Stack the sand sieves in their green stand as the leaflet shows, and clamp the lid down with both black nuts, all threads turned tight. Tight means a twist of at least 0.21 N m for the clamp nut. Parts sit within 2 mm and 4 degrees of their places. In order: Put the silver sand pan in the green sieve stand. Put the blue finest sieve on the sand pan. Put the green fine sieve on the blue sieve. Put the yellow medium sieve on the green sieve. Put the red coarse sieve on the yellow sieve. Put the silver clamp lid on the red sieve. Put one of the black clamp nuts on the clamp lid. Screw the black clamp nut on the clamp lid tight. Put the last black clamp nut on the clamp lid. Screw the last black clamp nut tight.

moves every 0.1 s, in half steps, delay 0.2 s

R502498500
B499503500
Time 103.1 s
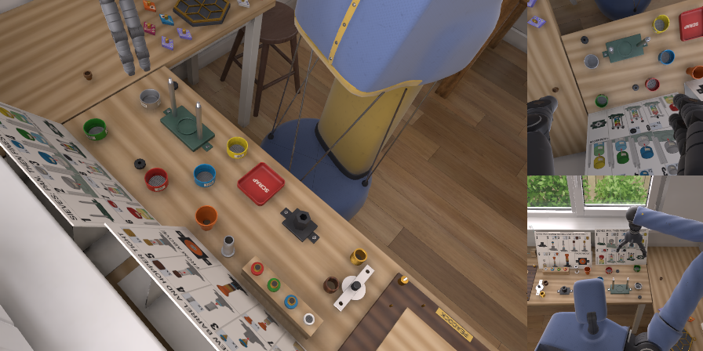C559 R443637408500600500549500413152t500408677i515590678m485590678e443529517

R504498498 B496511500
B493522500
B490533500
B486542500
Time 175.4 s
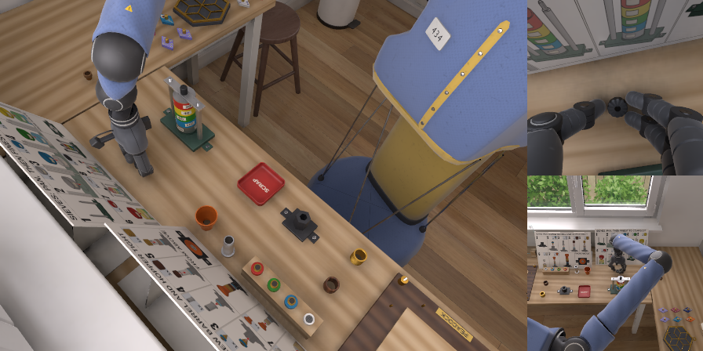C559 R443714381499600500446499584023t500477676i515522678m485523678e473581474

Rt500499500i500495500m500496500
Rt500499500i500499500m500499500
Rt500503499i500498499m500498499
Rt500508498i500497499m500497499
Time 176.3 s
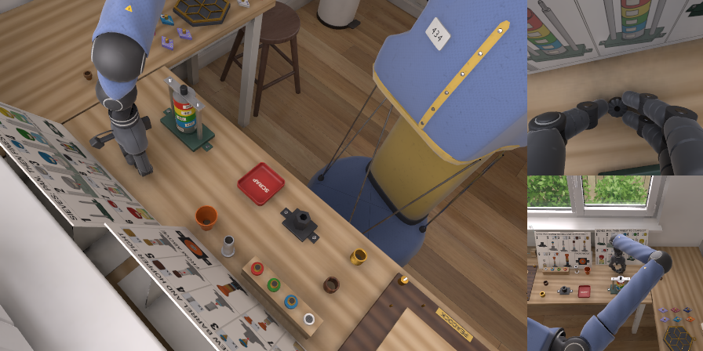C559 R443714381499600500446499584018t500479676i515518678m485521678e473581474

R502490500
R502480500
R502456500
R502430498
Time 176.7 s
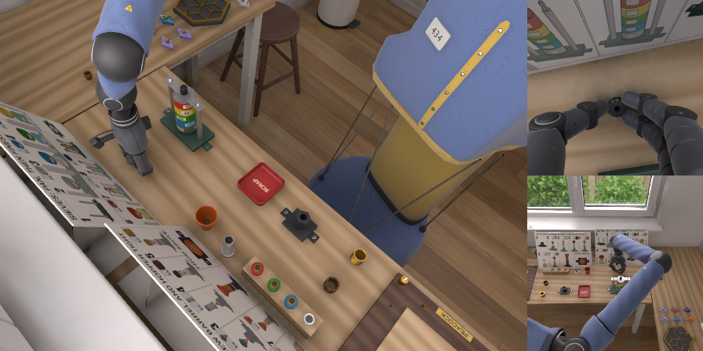C559 R443712381499600500446499584018t500479676i515518678m485521678e473580475

R504408500
R510398503e517448513
R517394509e519446519
R527396516500500498500e520446528
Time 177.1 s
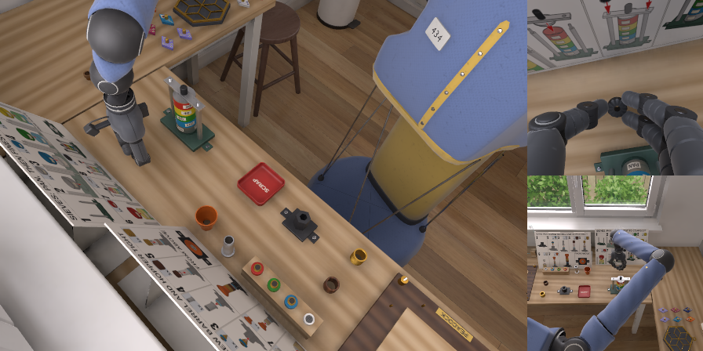C559 R444694381499600500446499584018t500479676i515518678m485521678e476570479

R536404525500490498500
R550416534502474498500
R561432541502456498500
R569450547500440498500
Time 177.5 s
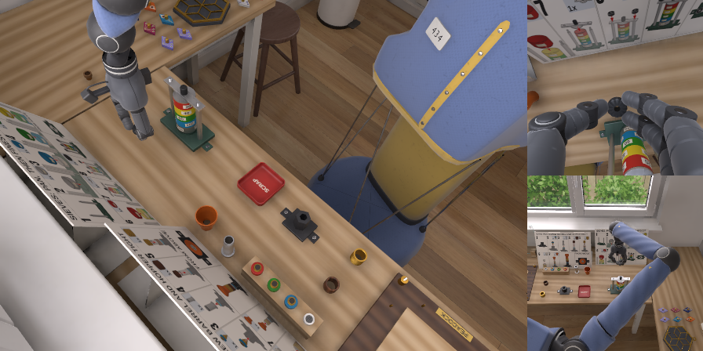C559 R451674387499600500438500579017t500479676i515518678m485521678e481557488

R572466552500430498500e524468556
R576480554502426498500
R576492554502434498500
R572500552502446498500
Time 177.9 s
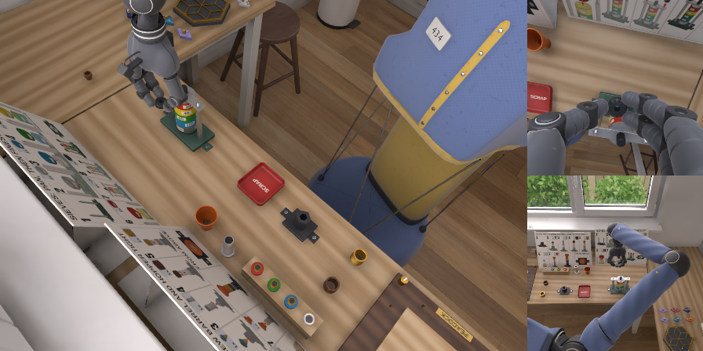C559 R465666397499600499411499546017t500479676i515518678m485521678e487549501

R559506541500464498500
R538512525500484498500
R519510512e499506508
R508504503
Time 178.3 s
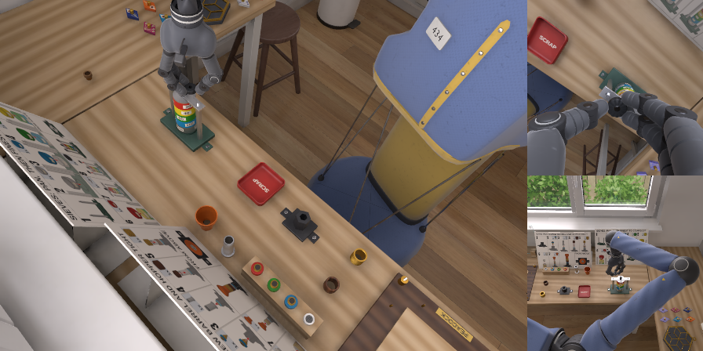C559 R479668407499600499401499512017t500479676i515518678m485521678e489549511

hold
R504498500
hold
hold
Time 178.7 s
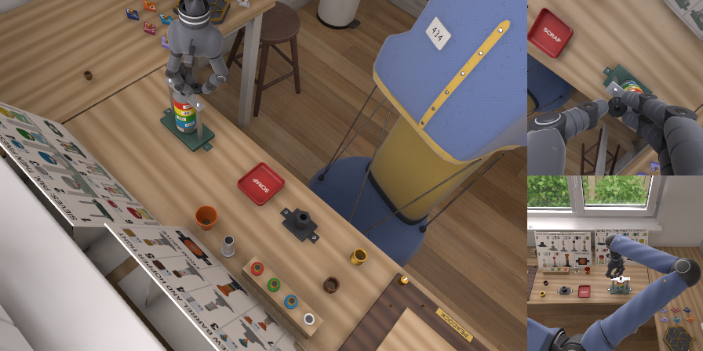C559 R479669408500600500401500512017t500479676i515518678m485521678e489549511

hold
R504500496
R504502494
R504504494
R502504494
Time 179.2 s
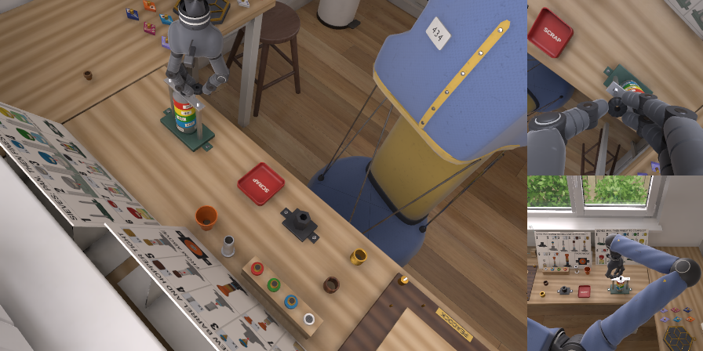C559 R480669407500600500401500512017t500479676i515518678m485521678e489549510

R503504492
R505504492
R505506492
R504506494
